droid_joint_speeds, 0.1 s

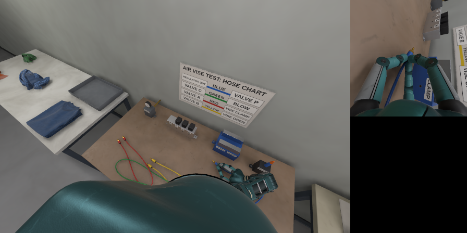R joints 40 28 43 19 -113 -75, 422 -87 44, 31 83 -46, 83 -1 55, 4, tips 0 -11 152, 6 3 151, -11 6 153. Torso joints 815. Base. Camera 94 37 841, 52 30 -80, 51 -86 0

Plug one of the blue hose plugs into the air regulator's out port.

[-0.32, -0.68, 0.96, 0.85, 0.04, 1.16, 1.00, 0.000, 0.000, 0.000, 0.000, 0.000, 0.000, 0.000, 0.000, 0.000, 0.000, 0.000, 0.000, 0.00]
